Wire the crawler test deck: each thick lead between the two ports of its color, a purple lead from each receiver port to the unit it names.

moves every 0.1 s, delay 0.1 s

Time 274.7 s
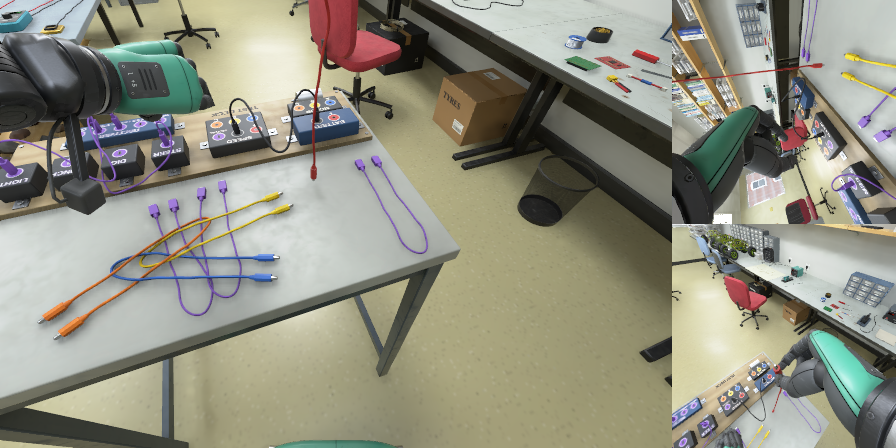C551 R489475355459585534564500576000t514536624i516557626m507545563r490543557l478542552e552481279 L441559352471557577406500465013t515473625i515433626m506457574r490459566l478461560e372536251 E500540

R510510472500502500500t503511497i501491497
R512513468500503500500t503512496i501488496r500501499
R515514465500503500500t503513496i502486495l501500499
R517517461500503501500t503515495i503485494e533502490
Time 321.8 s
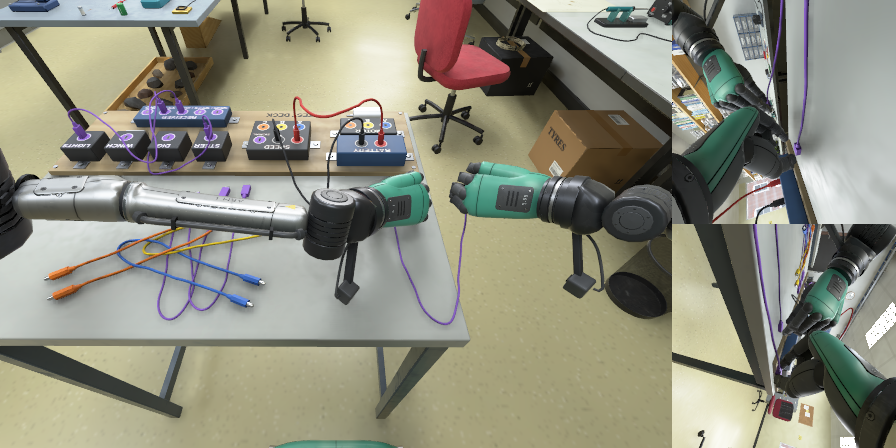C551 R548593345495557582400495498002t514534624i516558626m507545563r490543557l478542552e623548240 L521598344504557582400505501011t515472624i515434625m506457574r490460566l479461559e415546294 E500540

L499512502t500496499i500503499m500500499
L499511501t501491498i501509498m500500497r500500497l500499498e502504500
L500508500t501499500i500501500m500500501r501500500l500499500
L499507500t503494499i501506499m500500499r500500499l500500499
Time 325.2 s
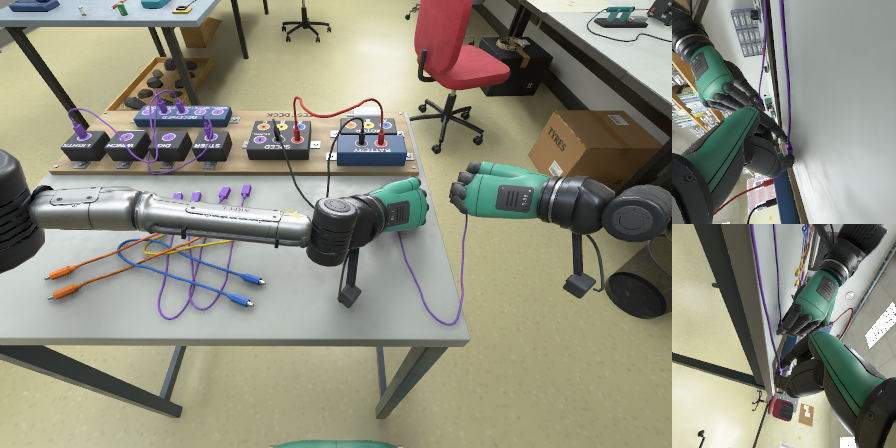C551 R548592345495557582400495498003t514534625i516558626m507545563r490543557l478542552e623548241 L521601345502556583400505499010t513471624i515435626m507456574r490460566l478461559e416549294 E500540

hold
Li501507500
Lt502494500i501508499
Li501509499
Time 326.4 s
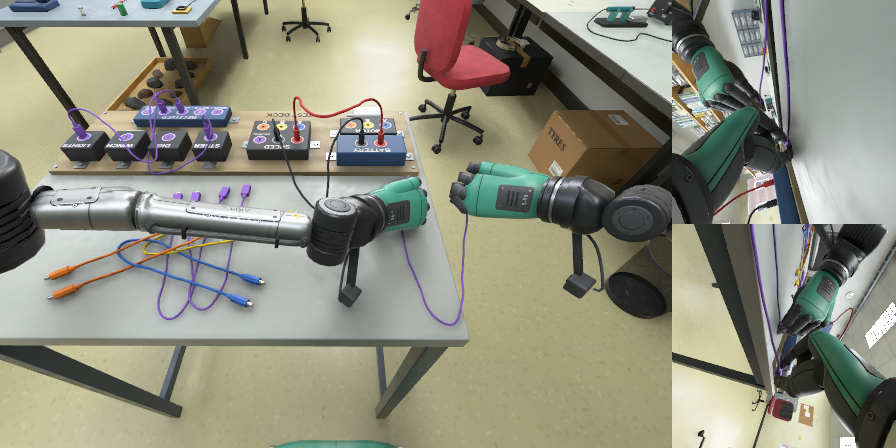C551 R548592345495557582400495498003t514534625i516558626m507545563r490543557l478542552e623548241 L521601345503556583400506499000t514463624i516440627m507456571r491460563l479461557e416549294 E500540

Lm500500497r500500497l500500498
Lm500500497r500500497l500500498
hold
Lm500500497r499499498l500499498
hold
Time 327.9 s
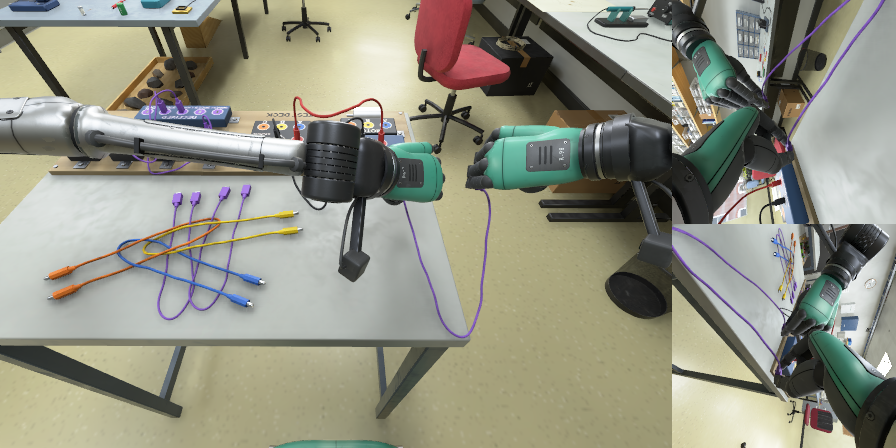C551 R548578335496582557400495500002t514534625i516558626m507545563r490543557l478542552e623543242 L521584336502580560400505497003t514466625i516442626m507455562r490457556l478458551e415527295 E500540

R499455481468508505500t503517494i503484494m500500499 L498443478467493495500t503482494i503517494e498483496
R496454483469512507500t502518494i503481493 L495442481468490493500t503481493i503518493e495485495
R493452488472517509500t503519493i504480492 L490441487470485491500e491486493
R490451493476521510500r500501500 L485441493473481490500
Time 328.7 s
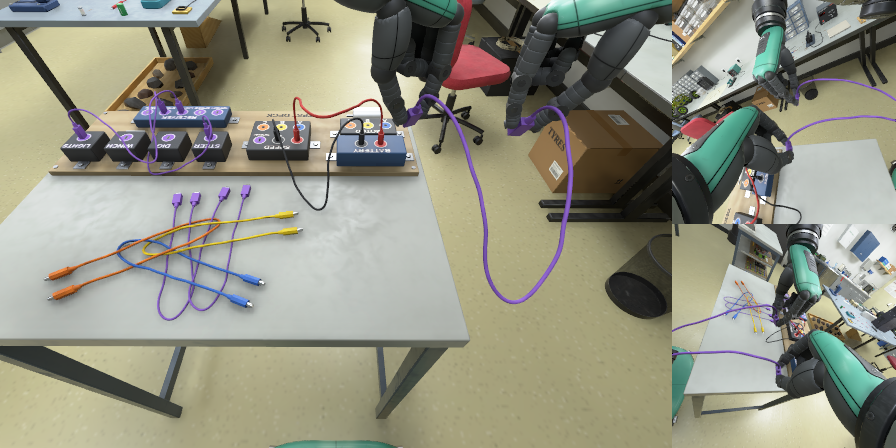C551 R542542323482598493412487546001t512535624i519558627m507545563r490543556l478542551e615544263 L513540325518598494413513453002t514465624i516442626m507455562r490457556l478458551e406514288 E500540

R454482502490530510500t505512496i500488496 L442485507490469490500i502512496e455500463
R451491502491531510500t503514495i502487495e491493516 L439494507490469490500t502486496i502514495
R449498502491531510500t502516495i503485495e488493519 L438499507490469491500t503483494i503516494
R449500502491531510500t501517494i503483494 L438501508490469491500t503482493i503518493
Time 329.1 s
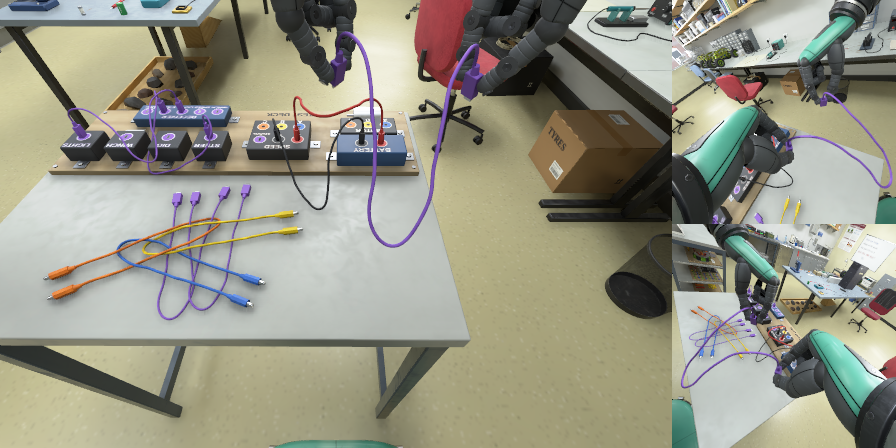C551 R525533324466593490440487579002t516534624i516558626m507545563r490543556l478542551e612541269 L492532327536593491442514419002t514466625i516442626m507455562r490457556l478458551e388514274 E500540

R450502502491530510500t501519494i503481493 L441501507490470491500t503481493
R452504502491530510500 L445504506491472491500i503519493
R458507501493526509500 L454508505492476493500t503482494
R467511501494522508500 L464512504493481495500
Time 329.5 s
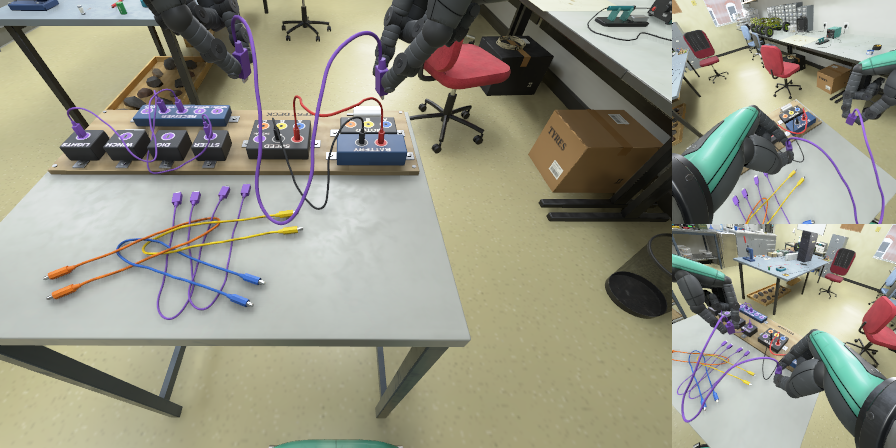C551 R504533325452587495478493597002t515535624i516558626m507545563r490543556l478542551e603539280 L469532330551586496481507402002t514465624i516442626m507455562r490457556l478458551e376520257 E500540

R479513501495516506500t502517494 L478513502495486497500
R489512500497510503500t502512496i502486495 L489513501497491498500t503485495i503515494
R496508500498505501500t502509497i502490497 L496509500t502491498i502510497
Li502509497m500500501
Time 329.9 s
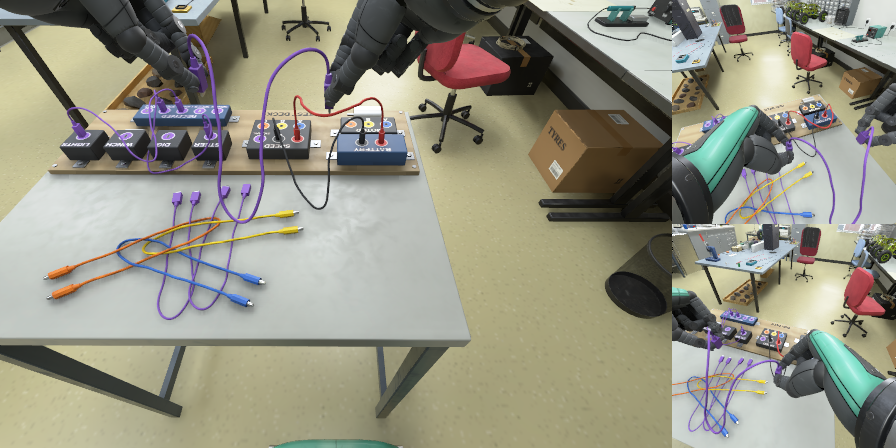C551 R494538325445583502502499600002t515535625i516558626m507545563r490543556l478542551e595539287 L459537331556583502503500400002t514465624i516442626m507455562r490457556l478458551e372524250 E500540

R500501500t501510497m500500501 Li501509497
Rl501500501 L500499500t502490497r499500501
hold
B501501500
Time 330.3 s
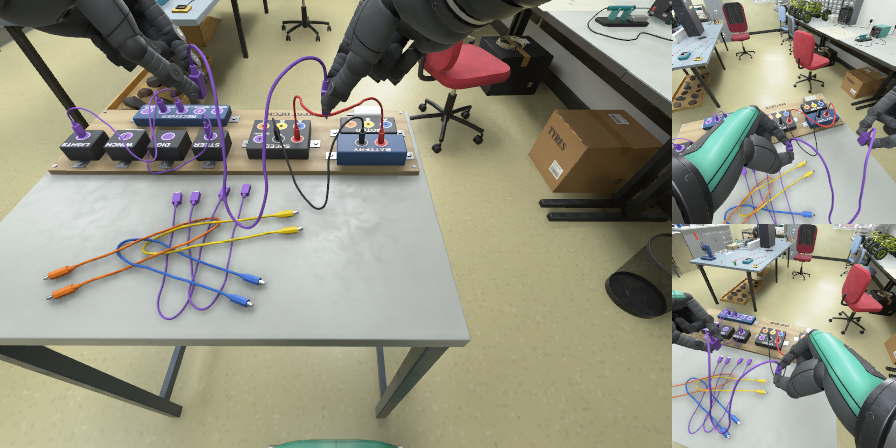C551 R493539325445583502504500600002t515534624i516558626m507545563r490543556l478542551e595539287 L458538331556583502504499400003t514466625i516442626m507455563r490457556l478458551e372524249 E500540

B504508500
B511521500
B518535500
B524547501
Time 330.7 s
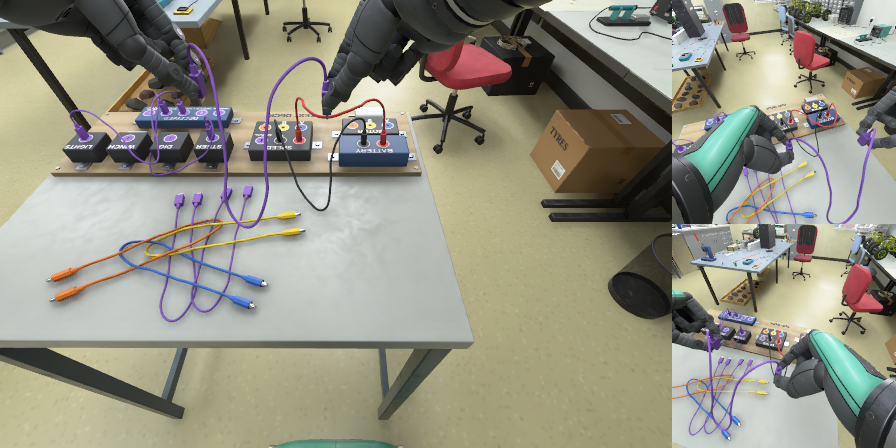C551 R493539325444583502504500600002t515534624i516558626m507545563r490543556l478542551e593540288 L458538331556583502504500400002t514466625i516441626m507455563r489457557l478458551e370524250 E500540

B528554501
B530557501
B528554501
B524547501
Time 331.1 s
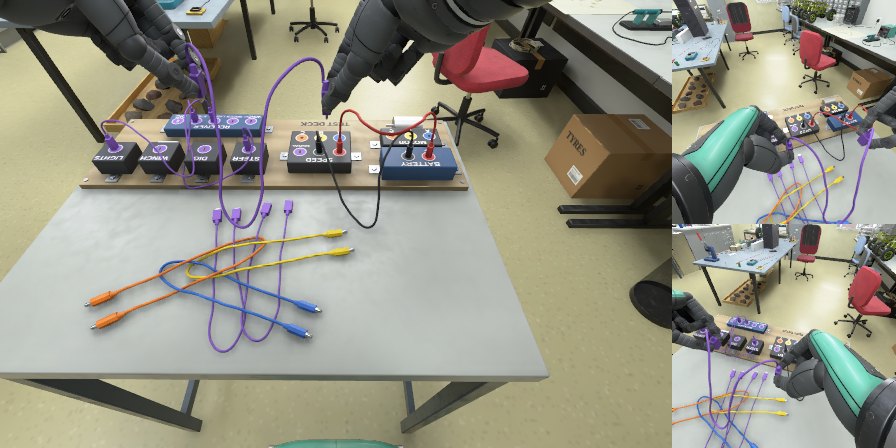C551 R493539325445583502504500600002t515534624i516558626m507545563r490543556l478542551e595539287 L458538331556583502504499400002t514466625i516441626m507455563r489457557l478458551e372524249 E500540

B519537501
B513524500
B506511500
hold
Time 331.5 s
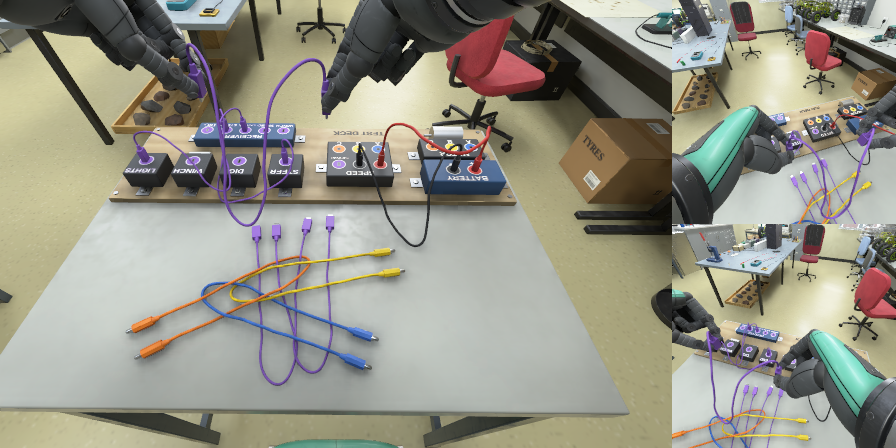C551 R494539325445584502504500600002t515534624i516558626m507545563r490543556l478542551e596539286 L458539331557582501504499400002t514466625i516441626m507455563r489457557l478458551e373524249 E500540

R505498498501500501500
hold
hold
hold
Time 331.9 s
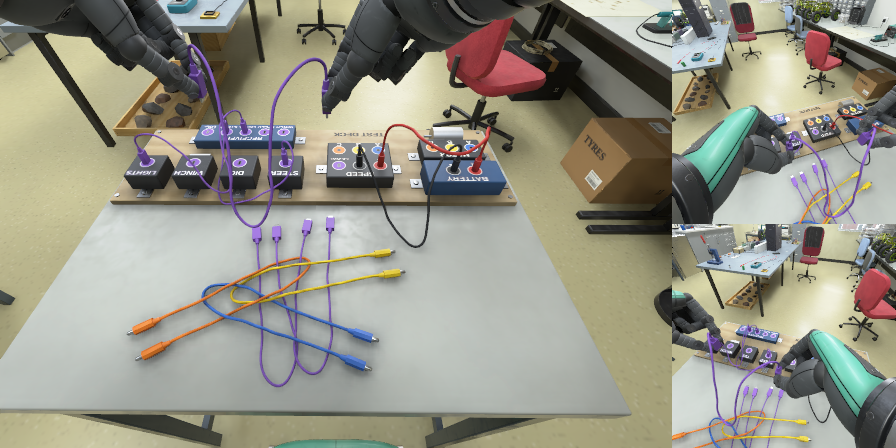C551 R493539325444583502504500600002t515534624i516558626m507545563r490543556l478542551e594539287 L458538331556583502504500400002t514466625i516441626m507455563r489457557l478458551e371524250 E500540

hold
R501500499
hold
hold
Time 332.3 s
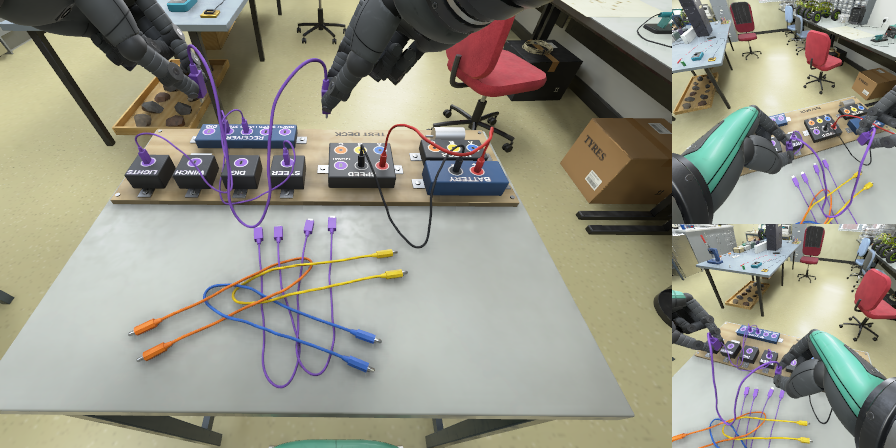C551 R493539325444583502504500600002t515534624i516558626m507545563r490543556l478542551e595539287 L458538331556583502504499400002t514466625i516441626m507455563r489457557l478458551e372524249 E500540

R499500501 L499500501
R495501504 L496501507
R490501509 L492502515
R483502515 L487503525
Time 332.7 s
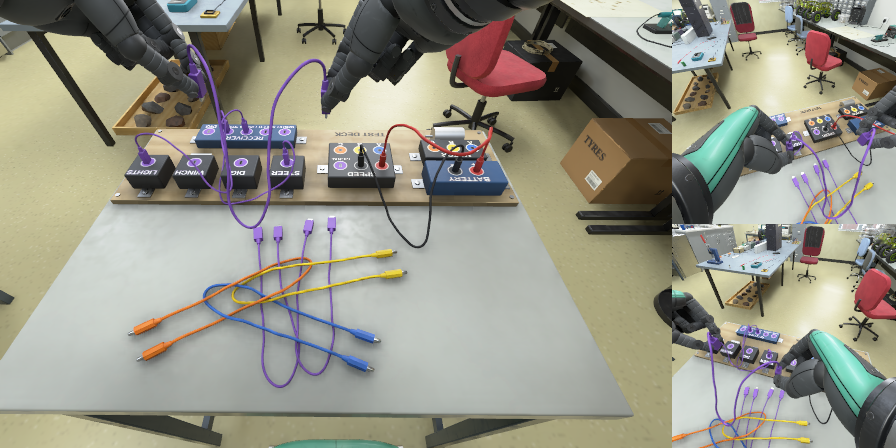C551 R493539325444583502504500600002t515534624i516558626m507545563r490543556l478542551e595540287 L458538331556583502504500400002t514466625i516441626m507455563r489457557l478458551e372524250 E500540

R478503521 L482504534t500490497
R471505526 L477505544
R466506531i501489496 L474506551t501489497i502511497
R461507535t501512496i502487495 L471507556t502488496i502513496e512498525
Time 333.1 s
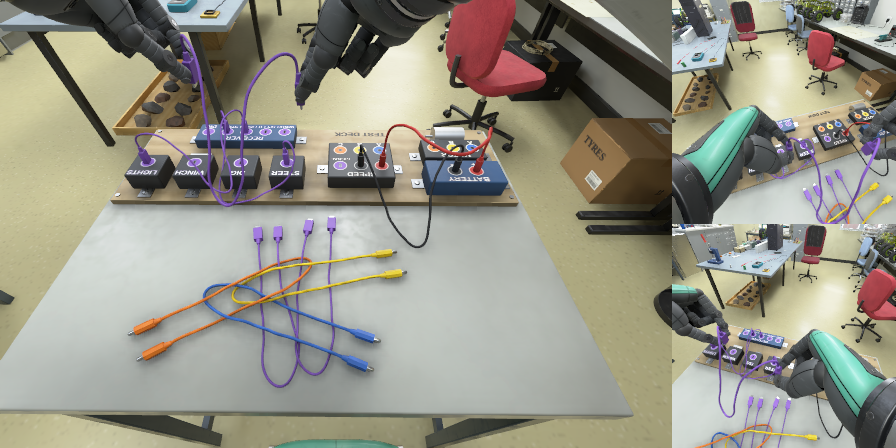C551 R484540333445583502504500600002t515534624i516558626m507545563r490543556l478542551e586540292 L451540344556583501503499400002t513465624i516441626m507455563r489457557l478458551e374525255 E500540

R457508539t501514496i502485495 L470508559501500499500t502486495i502514495r500500499e516496529
R455508540t501516495i502484495m500500499l500500499 L469507561t502484495i502516494
R456510540t502518494i503483494 L469509561t503483494i503517493
R460520537t502519493i503480492 L470516559t503481494i503519493
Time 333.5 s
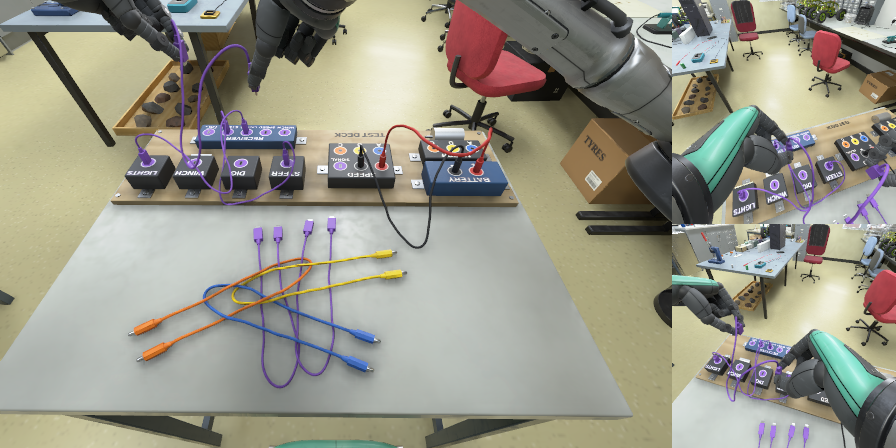C551 R468544348445583502503500600002t514534624i516558626m507545563r490543556l478542551e569539299 L438543367557582501503499400002t513465624i516442626m507455563r490457556l478458551e380524266 E500540

R465532532500501501500e465506505 L473527553500500500500t504481493
R476545522 L481543539t504482494i503518493
R487551512 L489557523501500500500e512522514
R496551504 L495560510e503523504
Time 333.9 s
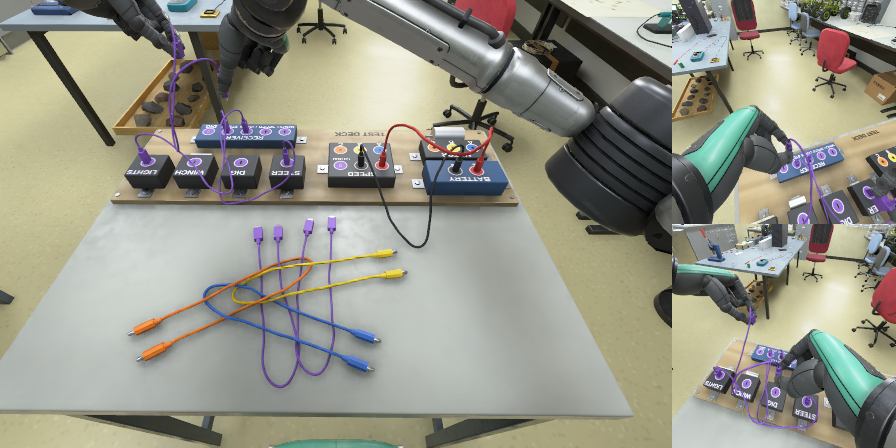C551 R454553359445583501504501600002t513535624i516557626m507545563r490543556l478542551e555541301 L428551386557582501503499400001t513465624i516442626m507455563r490457556l478458551e391528280 E500540

R499545500t503516495i503484494 L498556502501499500500e499522499
R501537499t503511497i502489496 L501546500e499519498
R501531499t503509497i502491497 L501538500t502487496i502513496m500500499e500515499
R500522500t502510497m500500501l500500501 L500527500t502491497i501509497
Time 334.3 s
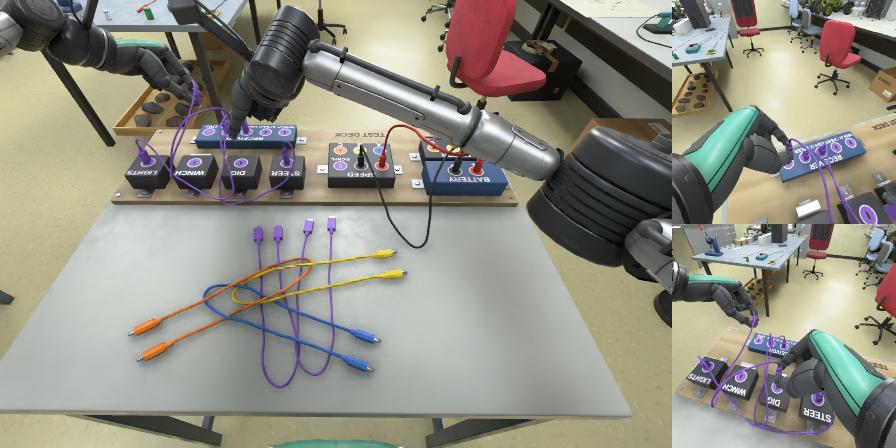C551 R452574361444583502504500600002t514534624i516558626m507545563r490543556l478542551e556550300 L426576390557582502503500400002t513465624i516442626m507455563r490457556l478458551e392537281 E500540

R500514500 L500517500
Ri501490497 L500508499m500500501
hold
R500499500
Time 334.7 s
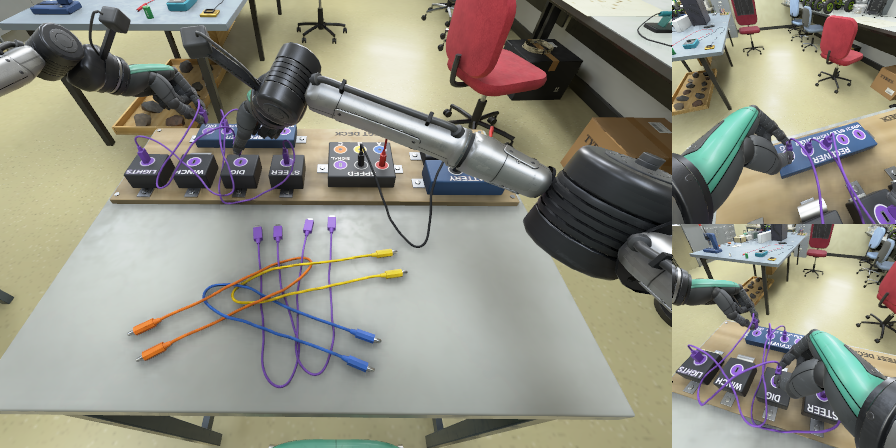C551 R452580361444583502504500600002t514534624i516558626m507545563r490543556l478542551e556553298 L426584390557582502503500400002t513466624i516442626m507455562r490457556l478458551e392540281 E500540

hold
hold
R500502499499501500500 L499502500499498498500
R500504498498502500500 L499505499499495496500
